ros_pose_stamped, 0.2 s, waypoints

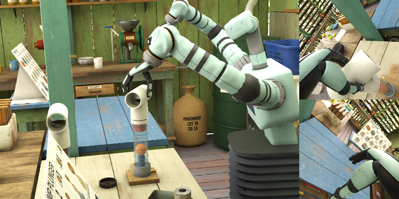R 493 -277 362, 0 0 -100, 100 0 0, 81, tips 13 -10 103, 18 89 104, 3 90 105. L 563 456 291, 0 0 -100, -97 25 0, 48, tips 14 -11 104, 17 -71 105, 3 -72 105. Base. Camera 481 1836 601, 3 -97 -23, -100 -3 -4
right_pose: {position: {x: 0.4928, y: -0.2769, z: 0.3619}, orientation: {x: -0.707, y: -0.707, z: 0.001, w: 0.001}}
right_gripper: {position: 0.0806}
right_thumb: {thumb_x: 0.0126, thumb_y: -0.0103, thumb_z: 0.1033}
right_index: {index_x: 0.0178, index_y: 0.0890, index_z: 0.1043}
right_middle: {middle_x: 0.0034, middle_y: 0.0896, middle_z: 0.1053}
left_pose: {position: {x: 0.5630, y: 0.4562, z: 0.2912}, orientation: {x: -0.614, y: 0.789, z: -0.001, w: 0.001}}
left_gripper: {position: 0.0481}
left_thumb: {thumb_x: 0.0143, thumb_y: -0.0108, thumb_z: 0.1045}
left_index: {index_x: 0.0172, index_y: -0.0711, index_z: 0.1054}
left_middle: {middle_x: 0.0029, middle_y: -0.0719, middle_z: 0.1049}
base: {forward: 0.0000, left: 0.0000, turn_left: 0.000}

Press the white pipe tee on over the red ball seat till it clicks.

right_pose: {position: {x: 0.4924, y: -0.2774, z: 0.3620}, orientation: {x: -0.707, y: -0.707, z: 0.000, w: 0.001}}
left_pose: {position: {x: 0.5632, y: 0.4559, z: 0.2837}, orientation: {x: -0.614, y: 0.789, z: -0.001, w: 0.000}}
left_gripper: {position: 0.0330}
left_thumb: {thumb_x: 0.0166, thumb_y: -0.0509, thumb_z: 0.0904}
left_index: {index_x: 0.0169, index_y: -0.0439, index_z: 0.0994}
left_middle: {middle_x: 0.0030, middle_y: -0.0564, middle_z: 0.1019}
